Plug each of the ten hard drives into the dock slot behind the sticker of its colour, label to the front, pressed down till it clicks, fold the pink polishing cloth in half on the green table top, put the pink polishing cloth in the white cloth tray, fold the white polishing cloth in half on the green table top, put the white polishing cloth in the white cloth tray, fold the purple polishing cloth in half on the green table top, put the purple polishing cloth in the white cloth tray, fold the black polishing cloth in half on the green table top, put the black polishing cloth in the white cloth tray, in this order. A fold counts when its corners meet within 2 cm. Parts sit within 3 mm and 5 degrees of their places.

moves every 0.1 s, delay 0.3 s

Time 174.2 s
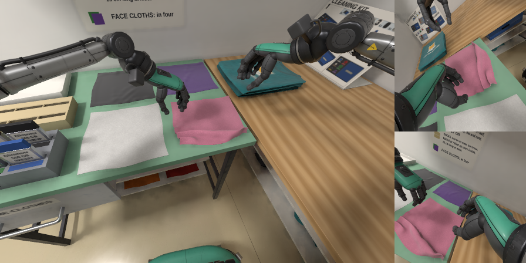C551 R537564348458591501467483593032t515523624i521570625m504570626r488571621l472573609e622539263 L489588342502600495407501464032t515477624i521429625m504430625r488429622l472427609e409540275 E490538

R474476496483505532500e498500503
R478474500481507534500e498502503
R483471506479509536500e498502503
R489472512476511537500e498503503
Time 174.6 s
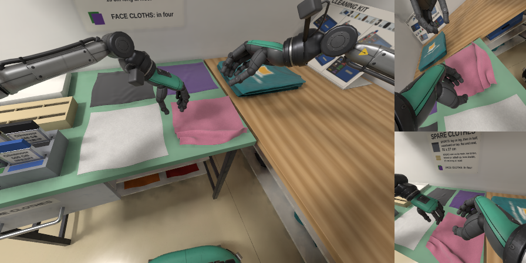C551 R522556344421560487477491597032t515523624i521570625m504570626r488571621l472573609e622540264 L489589342503600495407501464032t515477624i521429625m504430625r488429622l472427609e409541275 E490538

R497473519475514537500e498502503
R504478525473516537500e498503503
R512482532471518537500e498502504
R518486536469519537500
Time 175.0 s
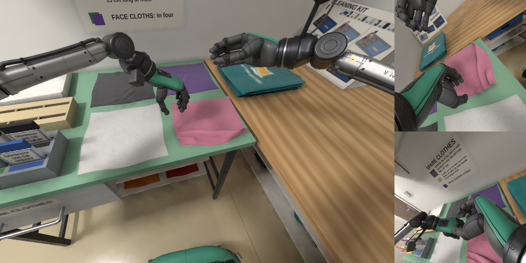C551 R517542350401508490492515599032t515523624i521570625m504570626r488571621l472573609e621541265 L489589342503600495407501464032t515477624i521429625m504430625r488429622l472427609e409541275 E490538

R522486538468519538500
R523487537468518538500
R524493536467518537500e493502510
R524503534466518536500e493503510
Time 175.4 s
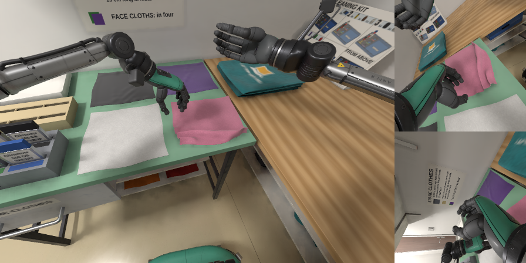C551 R523534363409464519499548588032t515523624i521570625m504570626r488571621l472573609e620542267 L489588342502600495407501464032t515477624i521429625m504430625r488429622l472427609e408540275 E490538

R522516529464517535500e493505509
R519525524463516533500e493504509
R515533517461515531500e493503509
R511539509460515529500e492502510
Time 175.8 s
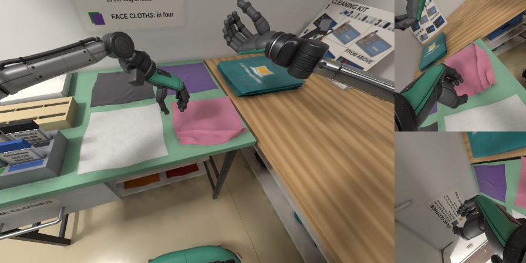C551 R536534381451444567480582554032t515523624i521570625m504570626r488571621l472573609e617543271 L489589342502600495407501464032t515477624i521429625m504430625r488429622l472427609e409540275 E490538

R513543506459517528500
R522544506458521527500
R530542503457525527500
R530538496457526526500
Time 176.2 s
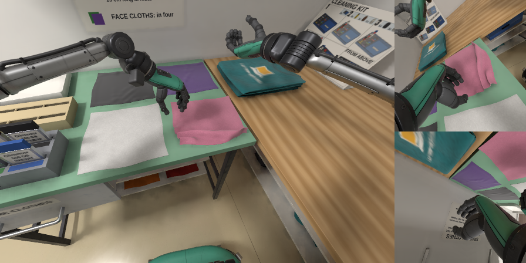C551 R542549386484471595454587519032t515523624i521570625m504570626r488571621l472573609e614545275 L489589342502600495407501464032t515477624i521429625m504430625r488429622l472427609e409540275 E490538

R523533488458525525500e492494510
R514526480460523523500e492492510
R508518475462521521500e493493509
R502512472464518519500e493495508
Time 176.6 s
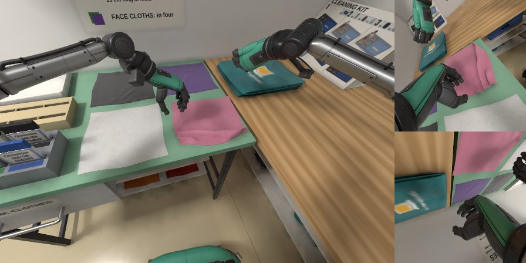C551 R556570385521539590422562491032t515523624i521570625m504570626r488571621l472573609e611544279 L489589342502600495407501464032t515477624i521429625m504430625r488429622l472427609e409541275 E490538

R498505472466515518500e493496508
R495497472469512516500e493495507
R494493473472510514500e493495508
R494489475475508512500e494495506
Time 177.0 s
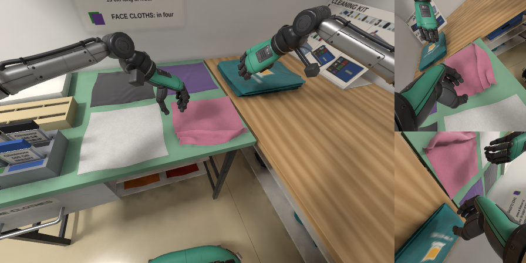C551 R557577374524579556407535490032t515523624i521570625m504570626r488571621l472573609e608541282 L489589342502600495407501464032t515477624i521429625m504430625r488429622l472427609e409540275 E490538

R494489478478506510500e495497505
R494487482481504509500e495497505
R496488485484503507500e496498504
R497489488488502506500e497498503
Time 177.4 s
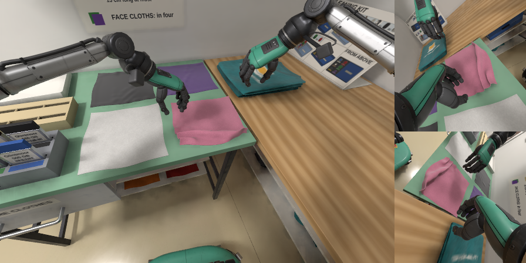C551 R554574361510598516401511495032t515523624i521570625m504570626r488571621l472573609e606540284 L489589342503600495407501464032t515477624i521429625m504430625r488429622l472427609e409541275 E490538

R498491491491502504500
R499494494494501502500
R499497497
hold
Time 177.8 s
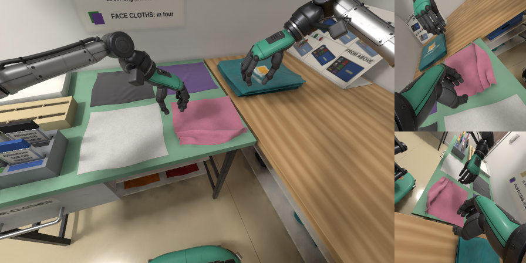C551 R552570355502600499400502497032t515523624i521570625m504570626r488571621l472573609e605539285 L489588342503600495407501464032t515477624i521429625m504430625r488429622l472427609e409540275 E490538

hold
hold
R499503499500500501500 L501500500
R497507499 L501501500
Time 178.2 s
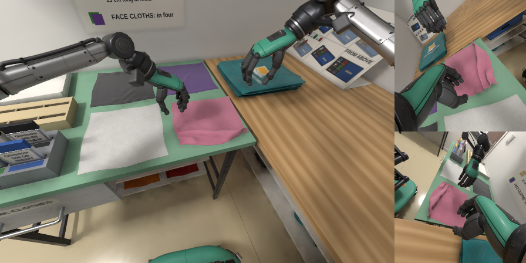C551 R552569354501600495400500497032t515523624i521570625m504570626r488571621l472573609e605539286 L489589342503600495407501464032t515477624i521429625m504430625r488429622l472427609e409541275 E490538

R495513498 L503504499
R493518498 L504506499
R491525497500500501500 L505509499501500499500
R489529497 L505511499
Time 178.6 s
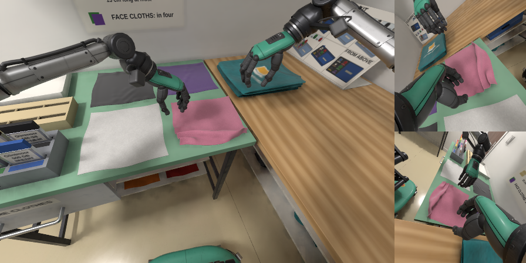C551 R551572354500600495400500497032t515523624i521570625m504570626r488571621l472573609e605540285 L489589342502600495407501464032t515477624i521429625m504430625r488429622l472427609e409541275 E490538

R488532497 L505514499500500499500
R488533497e500509498 L505515499500500499500
R490533497500500501500e500509498 L503515500
R492532497e500510498 L502513499
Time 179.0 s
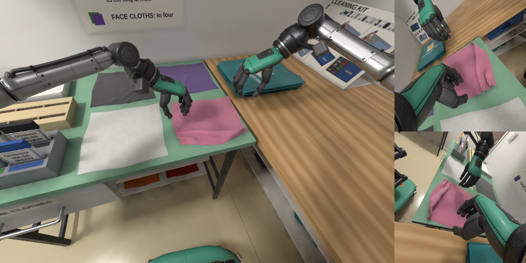C551 R546583353499600495400499497032t515523624i521570625m504570626r488571621l472573609e605544285 L492594342504600496407502464032t515477624i521429625m504430625r488429622l472427609e410543275 E490538

R494529498500500501500e499510498 L501510499501500499500
R497523499 L500509499
R499516500 L499506500
R500511499500500501500 L500504500500500499500
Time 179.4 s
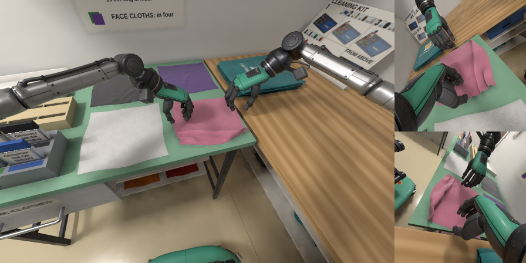C551 R543596352498600494400498497032t515523624i521570625m504570626r488571621l472573609e605548284 L493599341505600496407503464032t515477624i521429625m504430625r488429622l472427609e410546275 E490538

R500507500 L500503500
R500505500 L500504500
R500504500 L500505500
R500504500 L500504499
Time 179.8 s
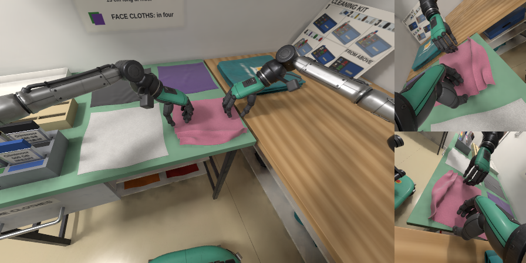C551 R543602352497600494400497497032t515523624i521570625m504570626r488571621l472573609e604550284 L493602341506600497407504464032t515477624i521429625m504430625r488429622l472427609e410548275 E490538

L500502499
hold
L500500500
hold
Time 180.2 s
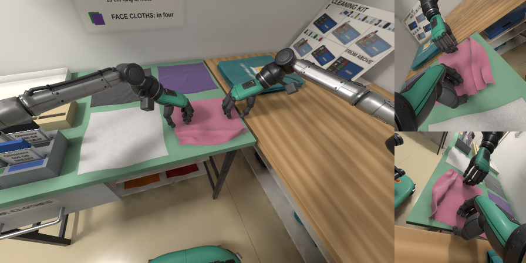C551 R543603352497600494400497497032t515523624i521570625m504570626r488571621l472573609e604551284 L493603341506600497407504464032t515477624i521429625m504430625r488429622l472427609e410548275 E490538

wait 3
L500501499
Lt500501500
hold
Lt500501500
hold
L500501501
R499500502 L500501503
R499500503t500503500i500499500m500498500r500498500l500498500 L500501503t500498500i500501500m500501500r500505500l500504500
R498500502t501508499i500497499m500497499 L501501503t500492498i500504499m500502499r500506500l500506500
R497500501t500504500i500496500m500496500r500496500l500496500 L502501502t500483496i500508498m500505498
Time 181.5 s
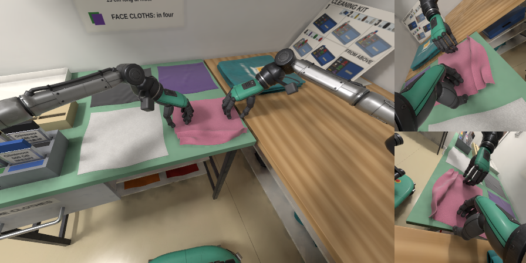C551 R542603352497600494400497497032t515523624i521570625m504570626r488571621l472573609e604551284 L493603342506600496407504464033t516477624i521429625m504430625r488429622l472427609e411548275 E490538

R497500500t500506499i500497500m500498499r500494500l500494500 L503501502501500499500t501474492i500512497m500507498
R498500500t500500501i500500501m500498500r500498500l500498500 Lt502476491i500512496m501507498r500502500l500502500
R498499500500500501500t500499500i500499500r500497500l500497500 L502499501501500499500t501484494i500510498m501507499r500503500l500503500
R497499500t501510497i500494498m500496499r500496500l500496500 L502499501t501490496i499508498m500505499r500504500l500504500
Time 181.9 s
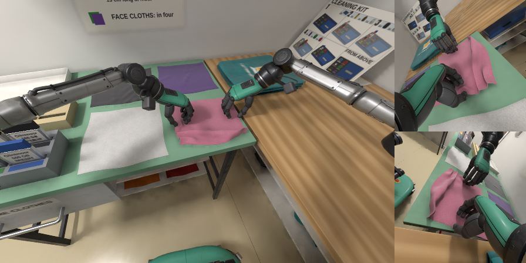C551 R541604353497600494400497497023t515529624i521567625m504567625r488566622l472568609e603551285 L493604343506600497407505464010t516461620i521438623m504435624r488435622l472433609e411549275 E490538

R497500499500500501500t502522492i500487496m500493498r500495500l500495500 L503500501500500499500i499509498m500504500r500504500l500504500
R497500499t503528489i499485495m500492497 L502500501500500498500t501489495i499511496m500505499r500504500l500504500
R497500500500500501500t502519492m500494498r500498500l500498500 L502499500501500498500r500504500l500504500
R497499500500500502500t498485506i500506503m500502502r500498500l500498500 L502499500501500498500t502487495i500512496m500504499r500503500
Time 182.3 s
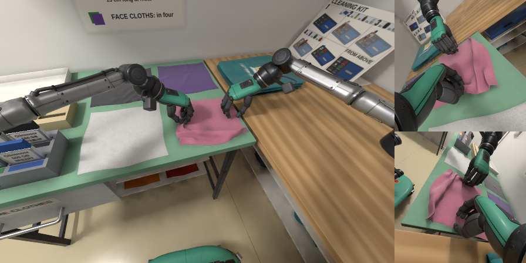C551 R540604353496600494400496497007t516539621i521560623m504562624r488562622l472564609e603551285 L494604343507600497407506464000t517453618i520441623m504441623r488439622l472437609e412549276 E490538

R498500499t499487507i501502503m500500503r500497500l500497500 L503500500501500498500t502487494i500513496m500504499r500503500l500502500
R498500499500500502500t499491505r500495500l500495500 L503500501501500498500t502487494l500502500
R498500500500500502500t500501501i500496500m500496500r500495500l501495500 Lt501486493i499515495m500504499r500502500l500502500
R498500500500500502500t500504500i500494500m500495500r500495500l501495500 L502499501500500499500t501485493m500504499r500502500l500502500
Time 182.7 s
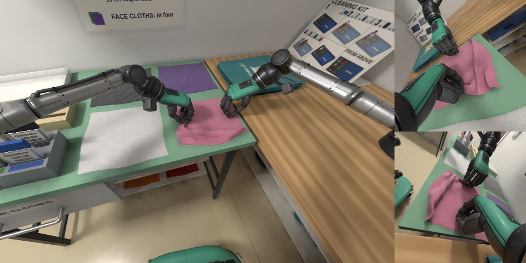C551 R539604352494600494400494497007t515537624i521560626m504559625r488558622l472560609e602552285 L496604343511599499407509464000t517452619i521441624m504444623r488444622l472441610e412550275 E490538

Rt500505500i500494500m500495500r500495500l500495500 Li499515495m500504499l500502500
R499500500t500504500i500494500m500495500r500495500l500495500 Lt502484492i499516494m500505498r500502500
Rt500505500i500494499m500495500r500495500l500495500 Lt502484492l500502500
Rt500506500i500494499m500495500 Lt502483492i499517494
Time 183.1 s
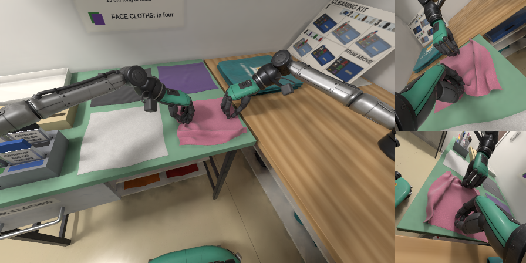C551 R538604352492599494400491497000t515540625i521554626m504553625r488551622l472553609e602552285 L496604344512599499407511464000t517452620i521441625m504445623r488446622l472444610e412551275 E490538

Ri500494499m500496500 Lr500501500
Rt501509497i499494498m500498499 Lm501505498
Rt502523491i498486494m500493496 Lt502482491i499518493m501506498r500502500l500501500
Rt504534485i497481492m501490495
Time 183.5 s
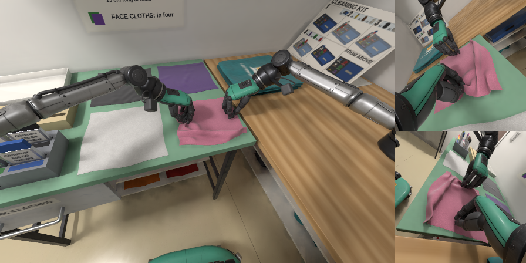C551 R538603353492599494400491497000t515541626i522551626m504549626r488547622l472549609e602552285 L496604344512599499407511464000t517452620i521441626m504446623r488447622l472445610e412551275 E490538

Rt505536483i497481491m501490495 Ll500501500
Ll500501500
hold
R500499500 Lm500506498
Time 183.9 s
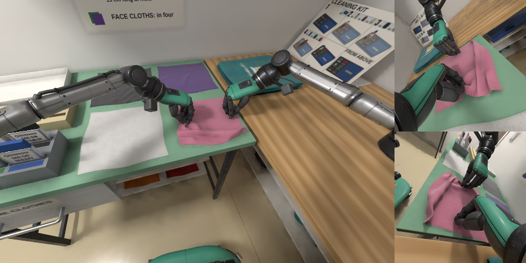C551 R538604353492599494400491497000t515543625i522548625m507548626r488547622l472549609e602552285 L496603344512599499407511464000t518452620i523442626m504447624r488449622l472446610e412551275 E490538

R500495499
R500492499t504532484i496482491 Lt501481490r500501500
R500493500t502519491i498493497m498498497r499506501l499506501 Li497519492l500501500
R501497500t500493500i499508500m497512500r499515501l498515501
R502499500t500481500i499517500m499521501r500518500l500522500
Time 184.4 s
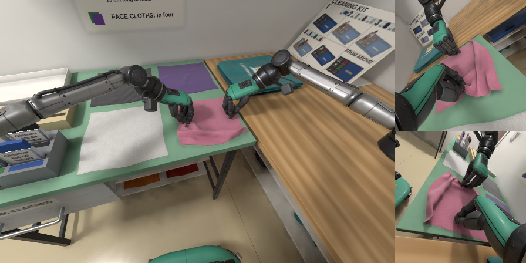C551 R538602352492599494400491497000t515545625i523550625m507548626r488547622l472549609e603552285 L496603344512599499407511464000t518452621i523442626m504448624r488449622l472447610e412551275 E490538

Rt501483500i500515500m499515500l501514499
R503500500500500499500t500484500i499513500m500511500r501508499
R504500500m500504499r500506500l501504499
R504500500
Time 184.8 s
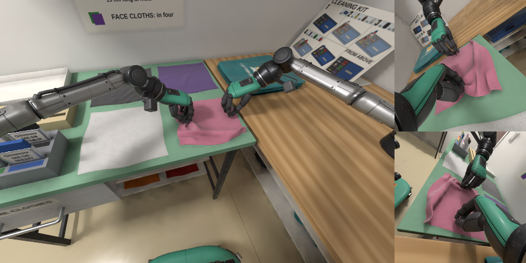C551 R539601352491599494400491497013t515535625i522562626m504564626r487563622l471567610e603552285 L496603344512599499407511464000t517452621i521441626m504448624r488450622l472448610e412551275 E490538

R503500500
R503500500
R502500500500500499500
R502500500
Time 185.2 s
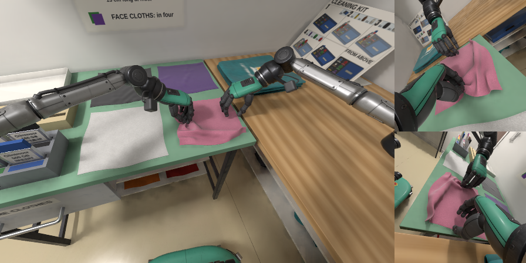C551 R540602352492600494400492497032t515524625i521571626m504570625r487571622l473573609e603552285 L496603344512599499407511464000t517452621i521441626m504448624r488450622l472448610e412551275 E490538

hold
R501501500
R500503500
R500505500
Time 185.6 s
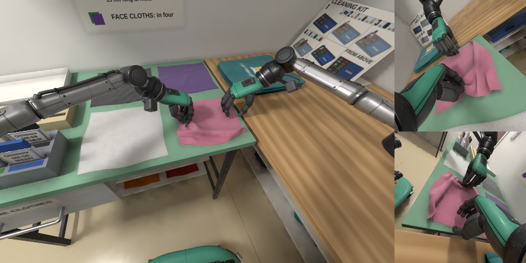C551 R541602353493600494400493497032t515523625i521571626m504570625r487571622l473573609e603551284 L496603344512599499407511464000t517452621i521441626m504448624r488450622l472448610e412551275 E490538

R500505500
hold
hold
hold
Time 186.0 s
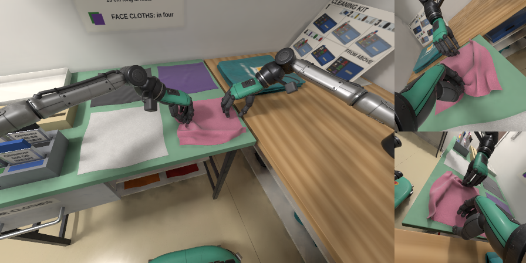C551 R541603353493600494400493497032t515523625i521571626m504570625r487571622l473573609e603552284 L496603344512599499407511464000t517452621i521441626m504448624r488450622l472448610e412551275 E490538

R499500499500500499500
R499501499t500502500i500497500m500498500r500498500l500498500
R499501500t500506499i500496499m500499500
R498501500t501511498i500495499m500498500r500496500l500496500
R497501500t501517496i500493498m500497499
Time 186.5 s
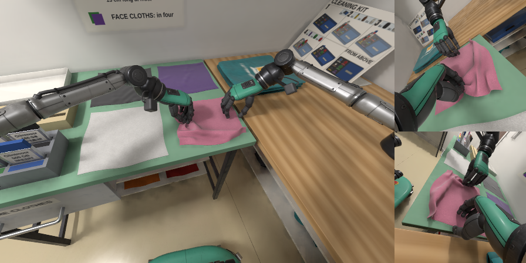C551 R541603352494600494400494497031t515523625i521570626m504570625r487570622l473573609e603552284 L496603344512599499407511464000t517452620i521441626m504448624r488450622l472448610e412551275 E490538

R497500500500500501500t501516496i500492498m500496499r500495500l500495500
R497499500t502520493i500488497m500493498r500495500l500495500
R497499499500500502500t502517493i500490497m500493498l500495500
Rt501512495i499492498m500494499r500496500l500496500
